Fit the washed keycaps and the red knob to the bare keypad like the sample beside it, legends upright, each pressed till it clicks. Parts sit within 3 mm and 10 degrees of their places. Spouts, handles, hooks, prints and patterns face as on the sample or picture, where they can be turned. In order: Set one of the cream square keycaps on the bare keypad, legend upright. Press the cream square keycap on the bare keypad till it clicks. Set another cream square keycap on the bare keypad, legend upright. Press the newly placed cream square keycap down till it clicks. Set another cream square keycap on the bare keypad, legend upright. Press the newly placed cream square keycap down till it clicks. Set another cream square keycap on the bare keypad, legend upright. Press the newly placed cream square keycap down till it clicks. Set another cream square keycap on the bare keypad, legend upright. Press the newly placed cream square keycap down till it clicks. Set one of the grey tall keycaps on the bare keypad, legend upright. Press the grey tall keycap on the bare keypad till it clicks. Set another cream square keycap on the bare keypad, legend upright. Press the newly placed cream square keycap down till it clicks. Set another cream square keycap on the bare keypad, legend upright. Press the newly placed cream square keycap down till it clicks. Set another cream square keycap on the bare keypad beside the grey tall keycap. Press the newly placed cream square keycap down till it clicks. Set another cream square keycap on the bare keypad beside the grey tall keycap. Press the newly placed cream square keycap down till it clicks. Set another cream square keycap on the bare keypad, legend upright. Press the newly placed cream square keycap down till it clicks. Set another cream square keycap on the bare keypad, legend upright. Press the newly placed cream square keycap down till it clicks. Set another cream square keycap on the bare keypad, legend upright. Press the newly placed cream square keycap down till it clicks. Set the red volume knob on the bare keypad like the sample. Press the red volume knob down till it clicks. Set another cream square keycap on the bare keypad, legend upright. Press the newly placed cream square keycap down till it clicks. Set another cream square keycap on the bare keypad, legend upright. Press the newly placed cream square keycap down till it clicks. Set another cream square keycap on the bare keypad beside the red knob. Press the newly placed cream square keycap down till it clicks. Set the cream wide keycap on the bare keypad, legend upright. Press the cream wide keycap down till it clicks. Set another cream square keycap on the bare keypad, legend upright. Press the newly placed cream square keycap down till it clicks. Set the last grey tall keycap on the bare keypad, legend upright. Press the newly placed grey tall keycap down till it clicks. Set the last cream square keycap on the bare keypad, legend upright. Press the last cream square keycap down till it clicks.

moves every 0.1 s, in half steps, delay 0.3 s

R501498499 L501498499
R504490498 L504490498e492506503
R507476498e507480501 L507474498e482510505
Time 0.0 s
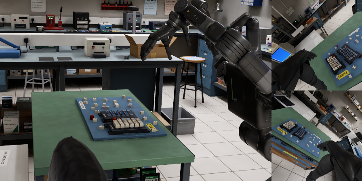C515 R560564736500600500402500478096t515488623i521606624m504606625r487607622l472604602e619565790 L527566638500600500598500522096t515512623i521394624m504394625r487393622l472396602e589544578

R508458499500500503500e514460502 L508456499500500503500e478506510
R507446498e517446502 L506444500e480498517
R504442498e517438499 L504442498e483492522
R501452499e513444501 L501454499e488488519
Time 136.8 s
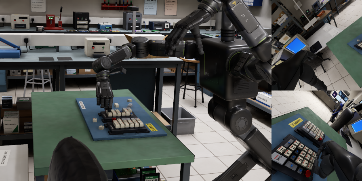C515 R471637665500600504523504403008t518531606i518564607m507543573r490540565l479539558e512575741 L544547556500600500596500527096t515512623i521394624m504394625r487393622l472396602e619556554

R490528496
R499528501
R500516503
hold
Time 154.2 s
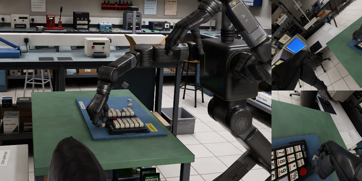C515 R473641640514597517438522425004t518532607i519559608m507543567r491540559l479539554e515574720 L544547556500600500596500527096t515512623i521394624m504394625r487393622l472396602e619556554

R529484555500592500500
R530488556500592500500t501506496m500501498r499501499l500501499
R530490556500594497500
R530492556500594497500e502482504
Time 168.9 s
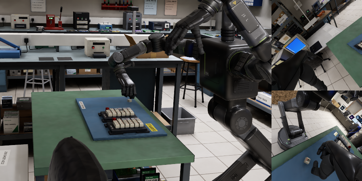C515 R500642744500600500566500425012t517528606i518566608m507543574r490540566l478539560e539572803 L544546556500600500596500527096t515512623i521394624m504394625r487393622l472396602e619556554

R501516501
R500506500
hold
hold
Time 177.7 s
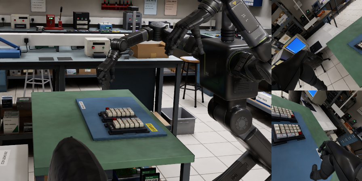C515 R470619724500600500436500423028t516517607i516577608m507543574r490540566l479539560e537555799 L544547556500600500596500527096t515512623i521394624m504394625r487393622l472396602e619556554

hold
hold
hold
hold
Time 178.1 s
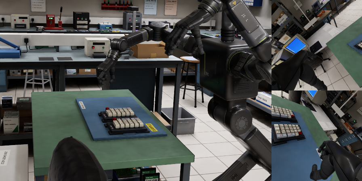C515 R470619724500600500436500423028t516517607i516577608m507543574r490540566l479539560e537555799 L544547556500600500596500527096t515512623i521394624m504394625r487393622l472396602e619556554

done
